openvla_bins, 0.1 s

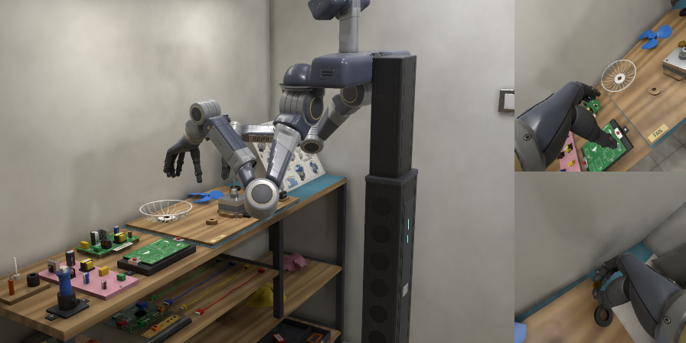R -134 18 2366, -16 96 25, 4 -25 97, 12, tips 15 34 123, 24 60 125, 6 60 124, -10 43 56, -22 42 51. L -213 13 1747, 2 97 24, 71 16 -68, 96, tips 15 9 124, 21 -102 125, 4 -102 125, -12 -103 122, -27 -100 105. Base. Camera 1476, -2 -97 -24

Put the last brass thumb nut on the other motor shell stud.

129 130 119 128 119 126 0 128 128 128 128 128 128 128 128 128 128 128 128 128 128 128 128 128 128 128 128 128 253 128 128 128 128 128 128 128 128 128 128 128 128 128 128 128 128 128 128
